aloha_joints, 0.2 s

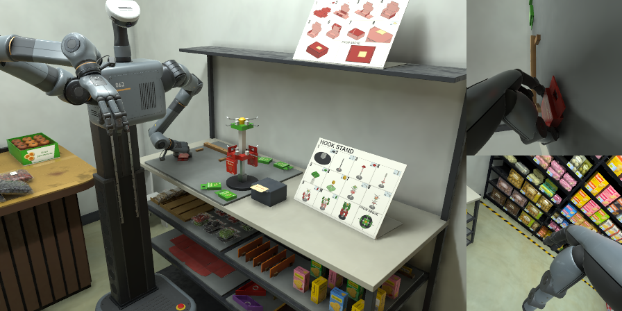R joints 1 122 16 124 100 -56 46, 525 -304 520, 0 0 -100, 100 0 0, 96, tips 17 -13 122, 29 106 123, 6 107 125, -18 107 121. L joints -46 63 -83 92 -30 -94 151, -227 456 30, -52 51 -69, -62 -78 -11, 36, tips 16 -10 124, 27 -81 125, 6 -44 75, -13 -40 67. Torso joints 859. Base. Camera 1494 -753 806, -69 64 -35, 68 73 -1
[-0.801, 1.096, -1.448, 1.603, -0.518, -1.641, 2.628, 0.37, 0.016, -0.010, 0.124, 0.027, -0.081, 0.125, 0.006, -0.044, 0.075, -0.013, -0.040, 0.067, 0.018, 2.134, 0.272, 2.168, 1.741, -0.979, 0.804, 1.00, 0.017, -0.013, 0.122, 0.029, 0.106, 0.123, 0.006, 0.107, 0.125, -0.018, 0.107, 0.121, 0.859, 0.000, 0.000, 0.000]

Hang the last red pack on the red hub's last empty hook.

[-0.808, 1.106, -1.447, 1.618, -0.522, -1.646, 2.630, 0.32, 0.017, -0.011, 0.123, 0.027, -0.079, 0.125, 0.006, -0.043, 0.075, -0.013, -0.040, 0.066, 0.020, 2.133, 0.271, 2.168, 1.741, -0.981, 0.805, 1.00, 0.017, -0.013, 0.122, 0.029, 0.106, 0.124, 0.006, 0.107, 0.125, -0.018, 0.107, 0.121, 0.859, 0.000, 0.000, 0.000]
